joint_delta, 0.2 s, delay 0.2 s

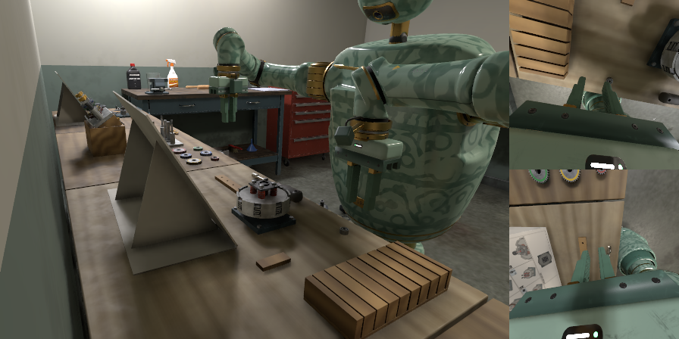R joints 105 88 -72 132 -125 133 76, 351 -373 180, 0 0 -100, -98 -19 0, 17. L joints 110 41 -94 141 127 -105 -47, 332 135 102, 1 1 -100, 0 -100 -1, 32. Torso joints 236. Base. Camera 799 517 342, -50 -81 -31, -86 52 2

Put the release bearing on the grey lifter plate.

R500500500501501499501500 L442369454491386535616500 B500500500
